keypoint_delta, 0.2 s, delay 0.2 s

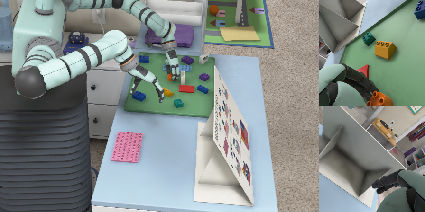R -17 933 1342, 0 100 0, 95 0 -30, 81, tips 13 -10 103, 18 89 104, 3 90 105. L 83 1181 1850, 0 100 0, -45 0 89, 28, tips 13 -17 105, 18 -59 105, 3 -57 106. Base. Camera 1204, 2 59 81, 100 -3 0

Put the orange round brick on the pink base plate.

R500500500t500500500 L500491496508499483492499515t501483496i499511497m500505498
